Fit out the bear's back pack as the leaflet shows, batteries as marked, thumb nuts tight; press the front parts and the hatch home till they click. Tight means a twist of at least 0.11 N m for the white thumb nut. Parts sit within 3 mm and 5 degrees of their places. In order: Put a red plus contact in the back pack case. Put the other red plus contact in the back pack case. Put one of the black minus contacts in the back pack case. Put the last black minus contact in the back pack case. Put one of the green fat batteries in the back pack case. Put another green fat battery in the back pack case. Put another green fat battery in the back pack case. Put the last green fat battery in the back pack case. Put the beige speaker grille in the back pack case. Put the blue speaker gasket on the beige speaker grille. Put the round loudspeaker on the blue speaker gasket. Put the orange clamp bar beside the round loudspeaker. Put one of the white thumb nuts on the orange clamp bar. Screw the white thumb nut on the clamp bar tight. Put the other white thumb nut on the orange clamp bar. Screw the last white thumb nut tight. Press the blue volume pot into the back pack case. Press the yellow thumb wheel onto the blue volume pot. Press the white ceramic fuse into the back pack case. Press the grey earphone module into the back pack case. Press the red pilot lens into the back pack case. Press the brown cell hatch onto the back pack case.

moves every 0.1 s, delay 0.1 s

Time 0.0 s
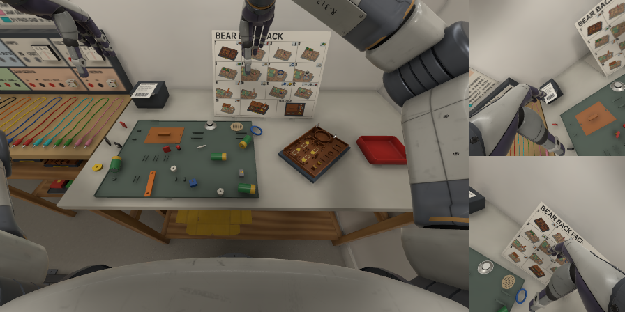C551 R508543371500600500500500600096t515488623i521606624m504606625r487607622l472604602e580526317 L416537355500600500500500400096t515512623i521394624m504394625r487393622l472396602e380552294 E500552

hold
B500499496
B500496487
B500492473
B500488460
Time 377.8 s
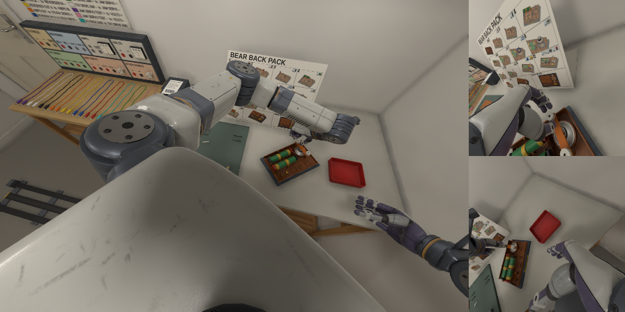C560 R595619278426541553566560546096t515488623i521606624m504606625r487607622l472604602e614569159 L571637352500600500545500411024t515472624i524433625m506434625r490460566l479461560e505570352 E547560

hold
hold
hold
L500502500t500497500i500504500m500505500
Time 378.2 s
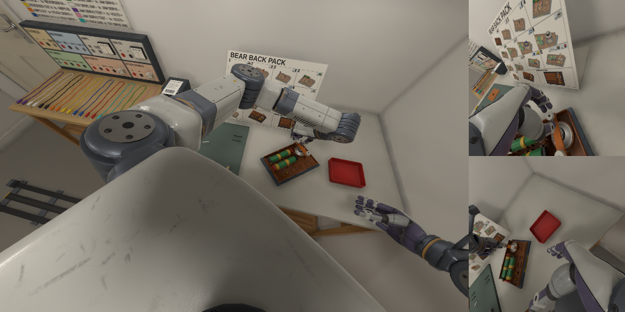C560 R595619278426541553566560546096t515488623i521606624m504606625r487607622l472604602e614569159 L571638352500600500553500415024t515472624i524433625m506434625r490460566l479461560e507571351 E547560

L500503500
L500502500499501500500t500497500i500504500m500505500
Lt500497500i500504500m500505500
L500500500500502500500i500504500m500505500
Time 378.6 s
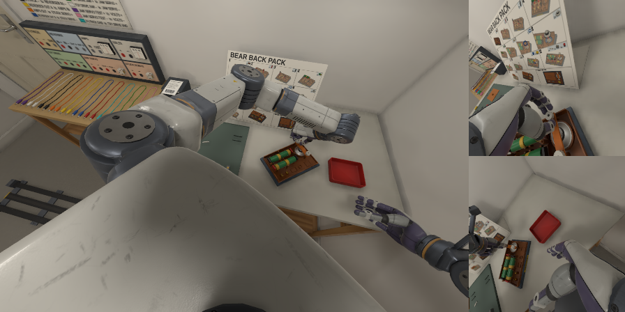C560 R595619278426541553566560546096t515488623i521606624m504606625r487607622l472604602e614569159 L571638352500600500552500415017t515470624i524437625m506439625r490460566l479461560e506571351 E547560

L500500500500503500500t500497500i500504500m500502500
L500500500500509500500t500502500i500504500m500499499
L500500500500517500500i500504500
L500500500500532500500t500499500i499500500m500501500e483489513
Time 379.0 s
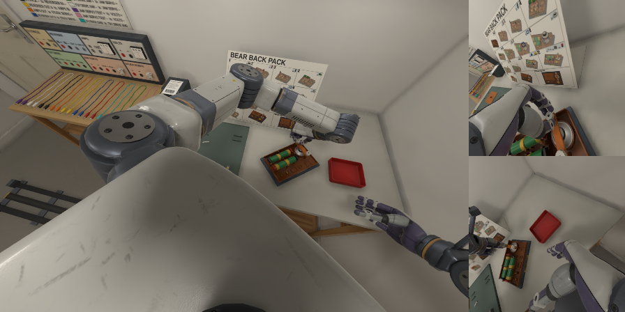C560 R595619278426541553566560546096t515488623i521606624m504606625r487607622l472604602e614569159 L571638352500600500547500412013t515469624i524442625m507440625r490460566l479461560e505571351 E547560

L500500500500545500500t501493499i499502499m500505499r500499499l500500499
L500500499500553500500t501487497i499505498m499507498r500500497l500500497e465481520
L499500499500554500500t501483495i499508497m499508497
L499500499500554499500r500500497l501500497e459481517
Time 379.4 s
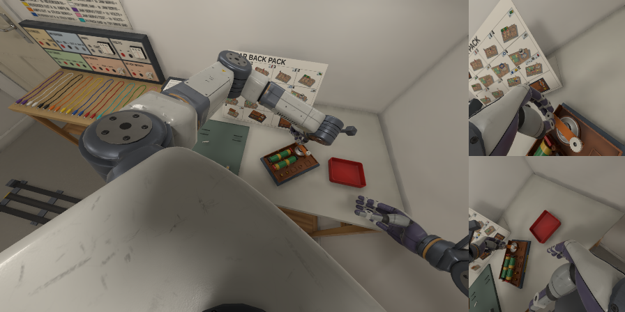C560 R595618278426541553566560546096t515488623i521606624m504606625r487607622l472604602e614569159 L571638352499600500492500400010t516467624i523443625m506442625r490460564l479461558e495565358 E547560

L500500500500551499500i498508497m500509496r500500497
L500499500499547499500t499485495r500500497l501499498
L500499500499543500500r500500497l500499498
L500499500499539500500r500500497l500500498e481484505
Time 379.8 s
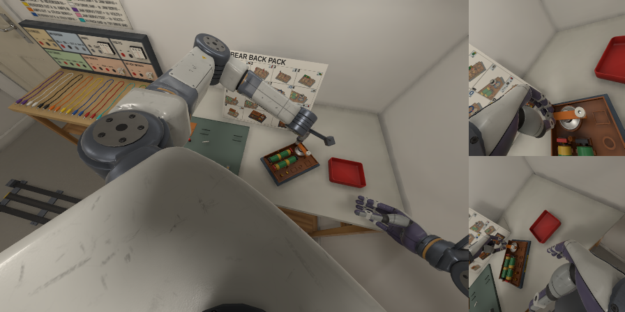C560 R595618278426541553566560546096t515488623i521606624m504606625r487607622l472604602e614569159 L571638352499600500428500431008t516466624i523443625m506442625r491460561l479461555e481559363 E547560

L500500500500534499500r500499497l500500498
L499500500499529499500e497481502
L500499500499525499500
L500499500500515500500r499499499l500499499
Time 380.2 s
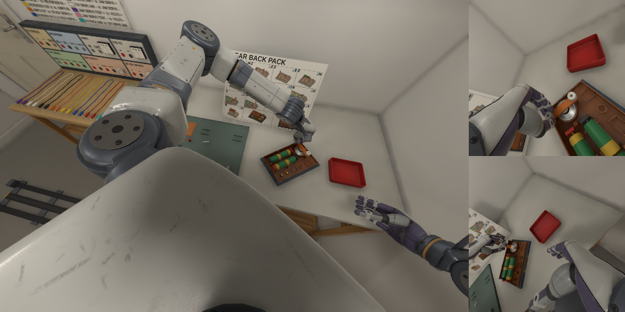C560 R595618278426541553566560546096t515488623i521606624m504606625r487607622l472604602e614569159 L571638351500600500403500474008t516466624i523443625m506442625r491459557l479460553e475552365 E547560

L500499500500506500500
hold
Lt499485494r500498499l500499499
hold
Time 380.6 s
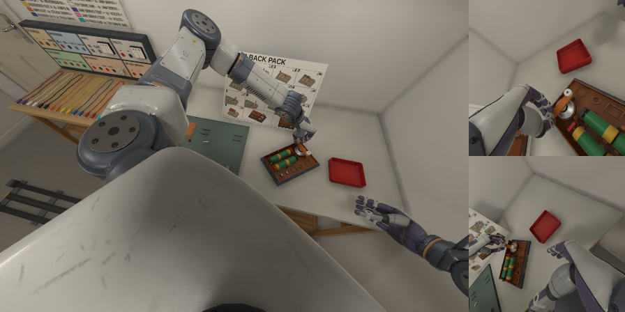C560 R595618278426541553566560546096t515488623i521606624m504606625r487607622l472604602e614569159 L570638351500600500401500488008t516466624i523444625m506442625r490459557l478459552e476548365 E547560

L500499500500499500500t499492498i500503499m500504498r500499500
L500497501500497500500t500500501i500499500m500501500r500501500l500501501
L500497500500494500500t500502500i500498500m500498500
L500498500500491500500t500503500i500496500m500496500r500501500
L500499500500483500500t500506499i500493500m500493499r500501502l501500502
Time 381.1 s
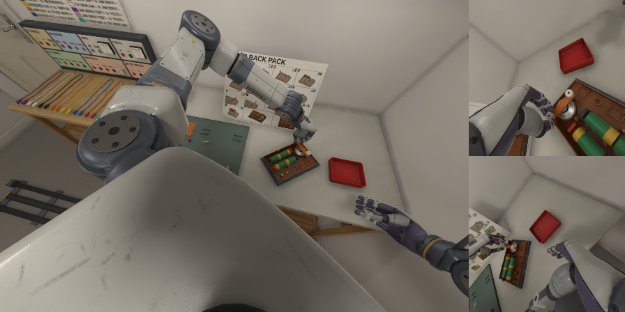C560 R595618278426541553566560546096t515488623i521606624m504606625r487607622l472604602e614569159 L571638352500600500401500484012t516468625i523442625m506441626r490458556l478459552e476549365 E547560

L500500500500473500500i500493500m500494500r500503503l501501504
L500500500500464500500t499502500r500501506l500501503e509518497
L501500500500457500500l501502503
L501500500501452500500r500500503l501501503e528516493
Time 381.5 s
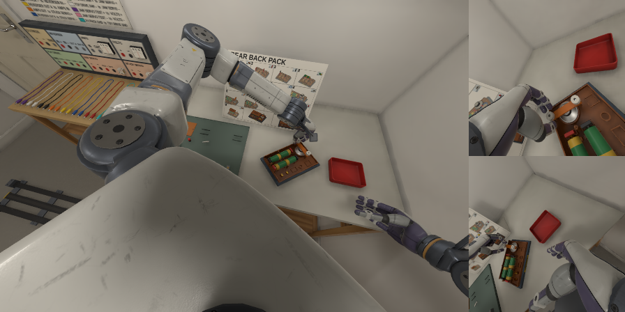C560 R595618278426541553566560546096t515488623i521606624m504606625r487607622l472604602e614569159 L571637352500600499413499451024t516473624i523434625m506434625r490461560l478460555e476555364 E547560

L501501500501447501500r500500502
L501500500501444501500r500500502l500500502e543515486
L500501499500443501500r500500502
L500500500500444501500r500500502l500500501
